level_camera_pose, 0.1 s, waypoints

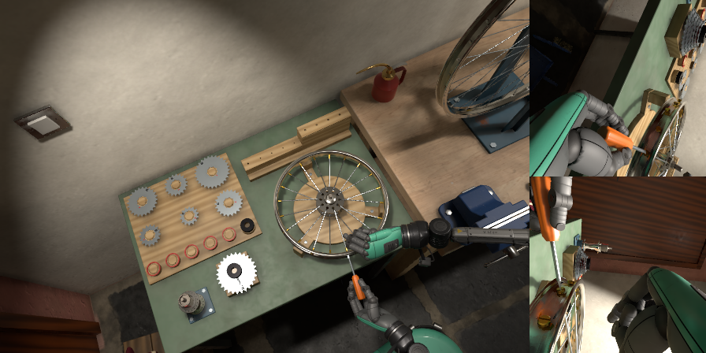R 102 1034 265, -76 42 50, -64 -31 -71, 0, tips 21 44 80, 18 48 124, 6 44 75, -10 40 66, -23 39 60. L 127 1124 152, -27 -19 94, 59 -80 1, 11, tips 15 -32 124, 23 -59 125, 7 -58 125, -10 -43 56, -22 -42 50. Base. Camera 1181, -10 91 39, 99 11 0
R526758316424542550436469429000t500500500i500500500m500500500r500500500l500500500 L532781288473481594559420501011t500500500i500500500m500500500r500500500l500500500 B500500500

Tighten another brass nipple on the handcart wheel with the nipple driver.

Ri500501500r500500501 L532781288473480594567426504000t502479492i498513495m499508497
